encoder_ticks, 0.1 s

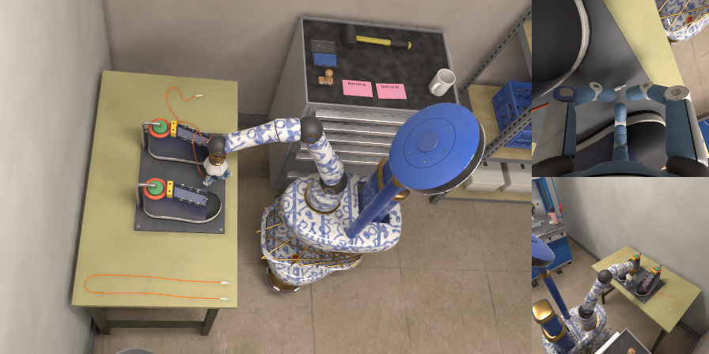R joints 19 25 25 93 -10 66 -109, 526 3 39, -3 2 -100, -46 89 3, 18, tips 0 -16 132, 16 9 133, -15 9 133. Torso joints 346. Base. Camera 627 930 1962, -14 -44 -89, -99 -2 17
2267,2334,2334,3105,1933,2798,808,18,0,-16,132,16,9,133,-15,9,133,346,0,0,2048

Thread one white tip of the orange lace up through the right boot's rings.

2224,2326,2280,3107,1948,2786,1050,19,0,-17,132,16,9,133,-16,9,133,346,0,0,2048
